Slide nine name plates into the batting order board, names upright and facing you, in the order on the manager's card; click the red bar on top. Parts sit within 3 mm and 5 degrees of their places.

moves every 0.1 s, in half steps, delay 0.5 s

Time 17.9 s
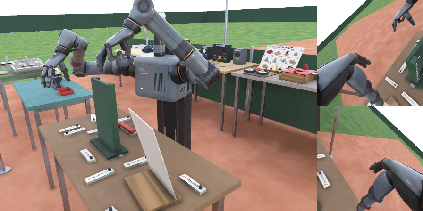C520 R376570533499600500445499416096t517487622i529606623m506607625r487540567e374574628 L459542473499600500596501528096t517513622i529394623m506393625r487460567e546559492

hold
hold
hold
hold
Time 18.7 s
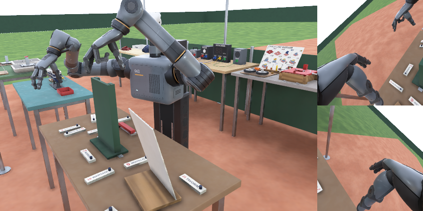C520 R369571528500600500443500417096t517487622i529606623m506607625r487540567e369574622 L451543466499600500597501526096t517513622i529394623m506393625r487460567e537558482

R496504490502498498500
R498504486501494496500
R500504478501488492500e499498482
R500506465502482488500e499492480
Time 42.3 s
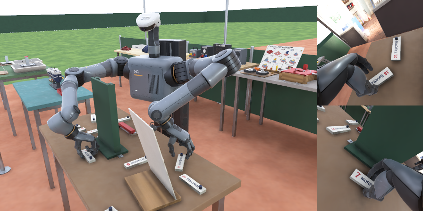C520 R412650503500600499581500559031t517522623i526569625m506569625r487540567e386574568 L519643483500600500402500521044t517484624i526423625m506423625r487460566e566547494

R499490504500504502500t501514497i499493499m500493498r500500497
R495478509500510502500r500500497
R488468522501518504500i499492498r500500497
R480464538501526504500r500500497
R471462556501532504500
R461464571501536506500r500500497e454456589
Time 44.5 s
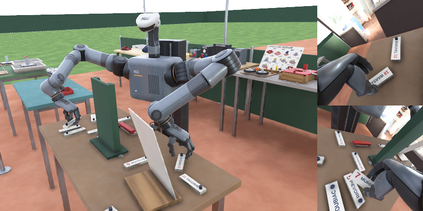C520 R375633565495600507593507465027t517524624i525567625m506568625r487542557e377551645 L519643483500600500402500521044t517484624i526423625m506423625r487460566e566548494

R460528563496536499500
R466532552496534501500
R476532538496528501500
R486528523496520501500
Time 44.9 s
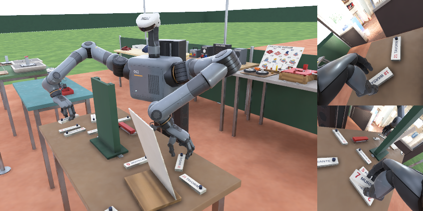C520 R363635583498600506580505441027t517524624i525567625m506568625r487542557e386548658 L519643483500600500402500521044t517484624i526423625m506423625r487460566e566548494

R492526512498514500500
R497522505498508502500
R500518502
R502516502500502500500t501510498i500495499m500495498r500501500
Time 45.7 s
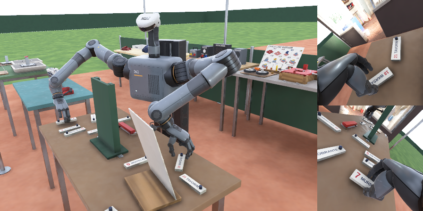C520 R352647601500600500551500414027t517524624i525567625m506568625r487542557e392547663 L519643483500600500402500521044t517484624i526423625m506423625r487460566e566548494

Rt500498500i500503500m500503500
Rt500495500i501506500m500507500r500500502
Rt500494500i501507500m500507500r500499505
Rt500496500r500498506
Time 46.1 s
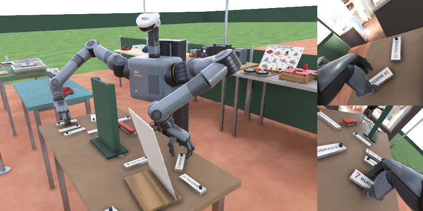C520 R352650601500600500551500414029t517522624i525568625m506568625r486542557e390547662 L519643483500600500402500521044t517484624i526423625m506423625r487460566e566548494

Rr500499506
R500498500r500500505
R500494500 L502488502498498500500
R500488500r500500502 L502472502494496501500
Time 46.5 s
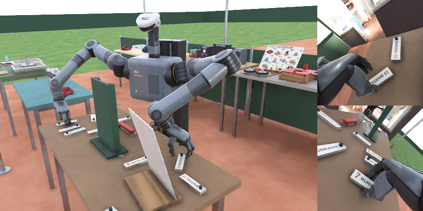C520 R352650601500600500551500414036t517520624i526572625m506572625r487542557e390548662 L519643483500600500402500521044t517484624i526423625m506423625r487460566e566548494

R500482500 L502458500
R502476500r500500501 L500450500
R502474500 L500458498502502498500e512486512
R500472500 L500470498506504497500e505488507
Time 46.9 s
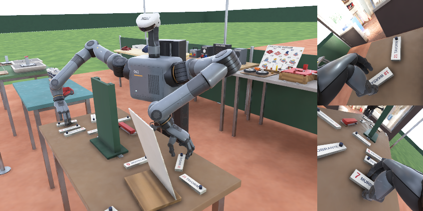C520 R352650601500600500551500414045t516516624i526577625m506577625r487540564e390547662 L519643483500600500402500521044t517484624i526423625m506423625r487460566e566548494

R500468498500496500500e512500512 L498484498
R501466496502494502500e514502514
R502458498502496502500 L500500500
R500452500500500500500
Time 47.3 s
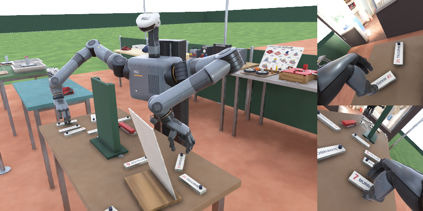C520 R352646601500600500551500414045t516516624i526577625m506577625r487540566e392547664 L519634483499600498402500519044t517484624i526423625m506423625r487460566e570546498

R500458502498504498500
R500472502497504496500
R498486500
hold
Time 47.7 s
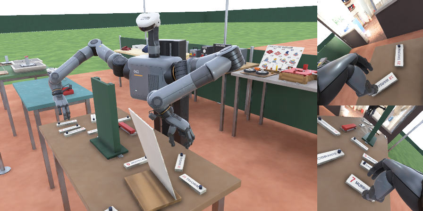C520 R352640600499600501553501415045t516516624i526577625m506577625r487540567e395546666 L519630483500600500402500521044t517484624i526423625m506423625r487460566e571544498

hold
R500500500
hold
B494500499
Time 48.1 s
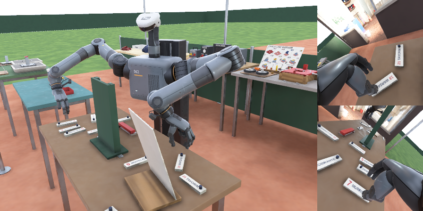C520 R352631601500600500551500414045t516516624i526577625m506577625r487540567e399545669 L519630483500600500402500521044t517484624i526423625m506423625r487460566e571544499

B483500497
R503498504 B470500495
B458500492
B449501490
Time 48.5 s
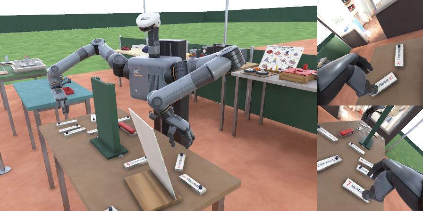C520 R352630601500600500551500414045t516516624i526577625m506577625r487540567e398545669 L519630483500600500402500521044t517484624i526423625m506423625r487460566e571544499

B443501489
B439501490
B439500491
B441501491
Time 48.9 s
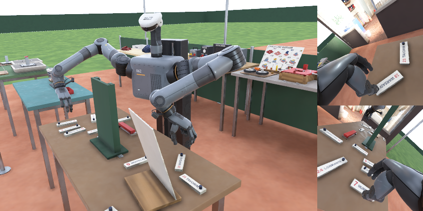C520 R357631609500600501551500414045t516516624i526577625m506577625r487540567e403545675 L523631490501600501402501522044t517484624i526423625m506423625r487460566e574544504

B447501491
R498500498500502500500 B455500492
R497502496 B466500496
B478500496
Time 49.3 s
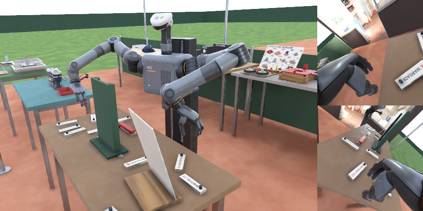C520 R372630635500600500548500412045t516516624i526577625m506577625r487540567e419545698 L534630511501600500403500525044t517484624i526423625m506423625r487460566e585544521

B490500497
hold
hold
hold
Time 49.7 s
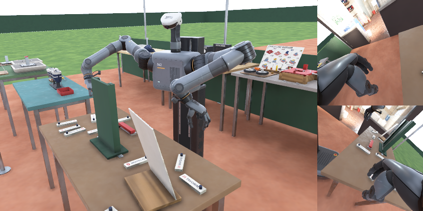C520 R386630657500600500545500411045t516516624i526577625m506577625r487540567e436545720 L545630529500600500404500527044t517484624i526423625m506423625r487460566e596544539

hold
hold
hold
hold
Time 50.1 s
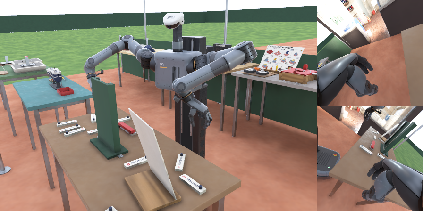C520 R388630661500600500544500410045t516516624i526577625m506577625r487540567e440545725 L546630531500600500404500528044t517484624i526423625m506423625r487460566e599544543

R495504485502498500500 L489502494500504502500t500497500i500503500m500503500
R490508465506494499500 L473504486500508502500t500495500i500505500m500506500
R482514438510488500500 L453506475500516502500t500495500i500505500
R474516415512486500500 L433508465503522504500t500495500i500505500m500505500
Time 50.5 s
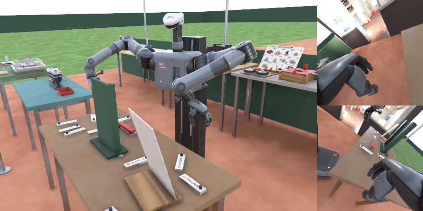C520 R388630661500600500544500410045t516516624i526577625m506577625r487540567e440545725 L547630531500600500404500528044t517484624i526423625m506423625r487460566e599544543

R469516402512486500500 L420506457503524506500t500499500i500501500m500502500
R469514398511486502500 L415504451501526504500t500495499i500503499m500504499r500500499
R471510397509488503500 L415500451501526504500t500499500i500501500m500501500r500500501e432496481
R469508398506490501500 L417498451501524504500t500495499i500503500m500503499r500500499e431498485
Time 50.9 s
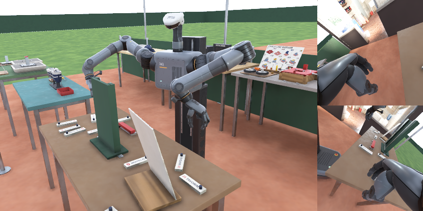C520 R387631656500600503547503412045t516516624i526577625m506577625r487540567e436546723 L542631529499600500405499532037t517481624i526427625m506427625r487460566e597544541

R469508400502492502500 L416498449500524502500t500500501i500500501m500499500r500500501e437502488
R468506396498492502500 L414498447500524502500e436506490
R468504396 L416500447498524500500t500501500i500499500m500499500
R469504400496498501500e476522405 L418502447498526500500
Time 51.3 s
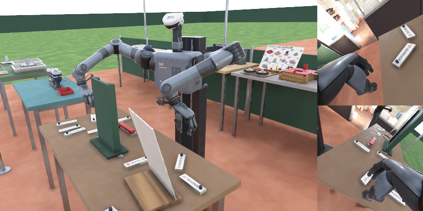C520 R380635634499599512556510418045t516516624i526577625m506577625r487540567e421550709 L525632519497600502413497550029t517476623i526430624m506431625r487460566e584544536

R467504400492498499500 L418506447498526500500
R467506402490500500500 L422510448496526499500
R473512413490502500500 L436522456496526499500
R476514431488502502500 L454530469496522499500
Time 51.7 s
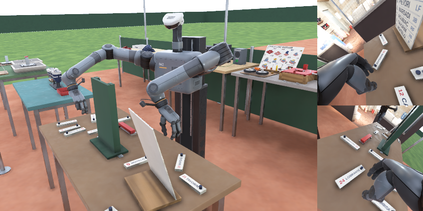C520 R374636611498599513561512422045t516516624i526577625m506577625r487540567e410557689 L506631508497600504424495564028t517476624i526431625m506431624r487460567e569544533

R484516454488502502500 L477530482496514501500
R492518477490504500500 L493524493496508501500
R497512492 L500512498
hold
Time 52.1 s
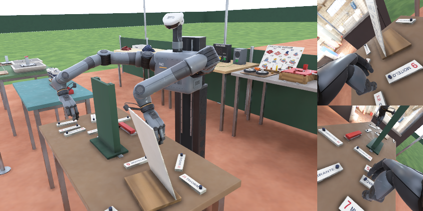C520 R367638589500600508562506422045t516516624i526577625m506577625r487540567e406563667 L488633496499600503438498578028t517475623i526430625m506431624r487460567e554548532

hold
hold
hold
hold
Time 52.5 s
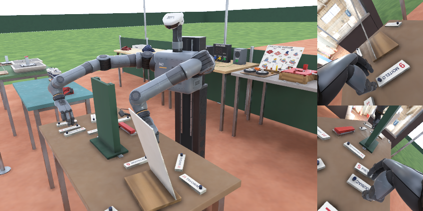C520 R364642580501600501560500420045t516516624i526577625m506577625r487540567e407570656 L483639493500600500446500584028t517475623i526430625m506431624r487460567e548552532

hold
L493506497500502500500
L487514492
L489522494
L495526497
L500526500
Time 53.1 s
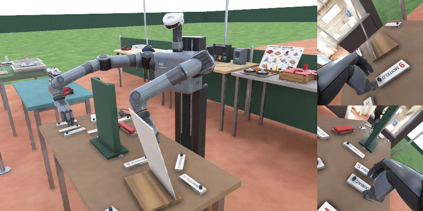C520 R364642580500600500560500420045t516516624i526577625m506577625r487540567e407570656 L483639493500600500446500584028t517475623i526430625m506431624r487460567e548552532

L502520502t500498500i500503500m500502500
L502514500t500496500i499505500m500505500
L500510500i499505500
Lt500496500i499506500m500505500
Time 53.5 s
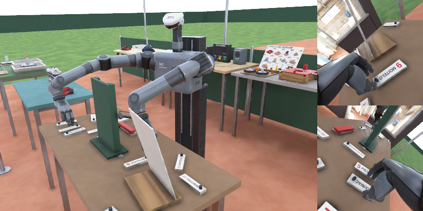C520 R364642580500600500560500420045t516516624i526577625m506577625r487540567e407570656 L481642492500600500447500585028t517475623i526430625m506431624r487460567e545555532

Lt500497500i499506500m500505500
Lt500497500i499506500m500505500
Lt500501500i499506500m500501500
Li499506500m500499500
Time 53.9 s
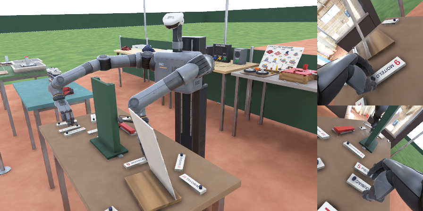C520 R364642580500600500560500420045t516516624i526577625m506577625r487540567e407570656 L481646491500600500447500585024t517474623i525433625m506433624r487460567e544557532

Lt500499500i500502499m500501499
Lt500493499i500503498m500504499r500500499
Lt501487497i500504498m500507498r500500497
Li500505498
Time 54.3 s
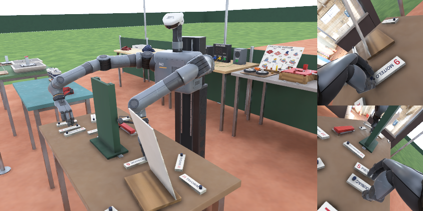C520 R364642580500600500560500420045t516516624i526577625m506577625r487540567e407570656 L481647491500600500447500585015t517471623i525440625m506438625r487460567e544558532

R500500500 L502502500t501494499i500504499m500501500r500500497
L514504498500502500500t501495499i500505499m500500501r500500497
L530504497500506500500t501496499m500501500r500500497
L550504496500508500500t501493498i500504499
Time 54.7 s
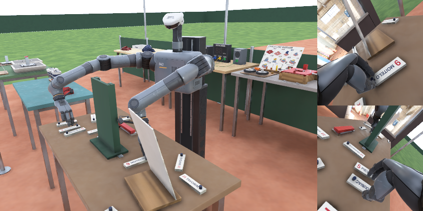C520 R364642580500600500560500420045t516516624i526577625m506577625r487540567e407570656 L481647492500600500447500585014t517471624i524443625m506439624r487460567e544557532

L564504495500508500500t501491498i500505499m500503499r500499498
L562504498502508500500t501490497r500499498
L555504499502510500500t502490497i499506498m500502499r500499498
L543506501502508500500t502488497i499508498m500503499r500499498
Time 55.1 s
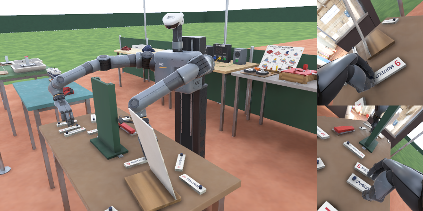C520 R364642580500600500560500420045t516516624i526577625m506577625r487540567e407570656 L482647491500600500447500585006t516467623i524444624m506443624r487460563e545557532

L531506501502506498500t502491498i500506498m500502499
Lt501497499i500502499m500501500r500500501
Lt500501500i500499500m500499500
L504506499i500498500m500498500
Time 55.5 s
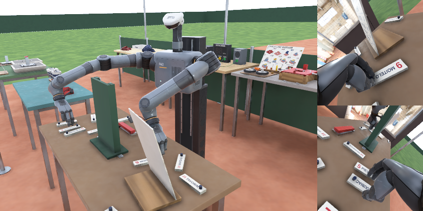C520 R364642580500600500560500420045t516516624i526577625m506577625r487540567e407570656 L494647491499600500453500588004t516466623i524445625m506446623r487459560e556553530

Lt500502499i500497500m500497500
Li500496500m500496500
Lt501506500i501491501m500492501r500501501
Lt501510501i502483501m500488502r500501504
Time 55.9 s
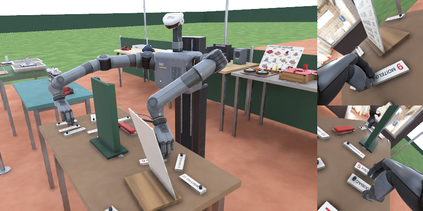C520 R364642580500600500560500420045t516516624i526577625m506577625r487540567e407570656 L500647491500600500457500590003t515466623i524445625m506447623r487458559e563552530

Lt501508501i502481500r500501505
Lt501503501i502482500m500493501r500500505
L502504500500500500500i500497500m500495501
Li500504500m500494501
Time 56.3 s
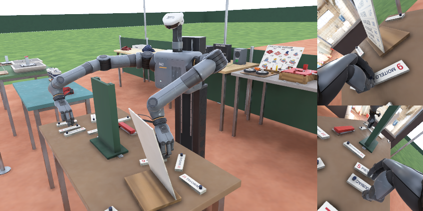C520 R364642580500600500560500420045t516516624i526577625m506577625r487540567e407570656 L500647491500600500457500590008t515468622i524444624m506444623r487459560e563552530

Li499506501m500494502r500500501
Lm500494502
hold
Li500501500m500495502
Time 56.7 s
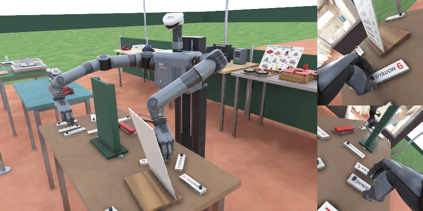C520 R364642580500600500560500420045t516516624i526577625m506577625r487540567e407570656 L500647491500600500457500590029t516477623i526426624m506435623r487460565e563552530

hold
hold
Lm500501500
L500496498m500503500
